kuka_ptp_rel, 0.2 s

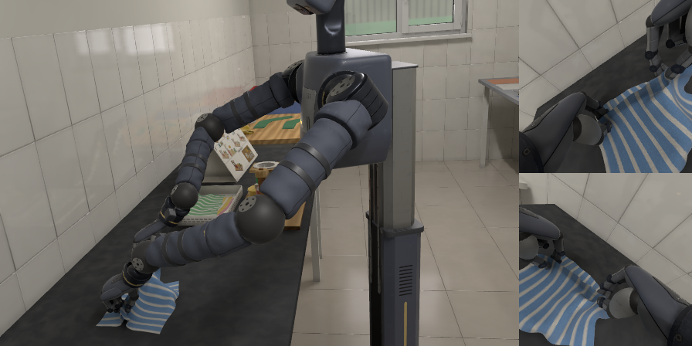R joints 66 20 -103 86 23 -64 106, 583 -35 71, 9 12 -99, 98 -20 7, 0, tips 18 41 123, 25 56 126, 10 55 125, -10 43 56, -22 42 51. L joints 55 28 -82 63 67 -27 13, 637 103 32, -2 -19 -98, -89 45 -7, 0, tips 18 -47 120, 23 -60 126, 7 -57 125, -10 -43 56, -22 -42 51. Torso joints 805. Base. Camera 438 1222 706, -14 -94 -31, -98 17 -8

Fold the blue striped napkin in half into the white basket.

R: PTP_REL {A1 -0.17, A2 -0.43, A3 -1.00, A4 -1.12, A5 -0.34, A6 1.01, A7 0.82}
L: PTP_REL {A1 0.46, A2 0.85, A3 0.23, A4 1.45, A5 -0.41, A6 -0.85, A7 0.78}
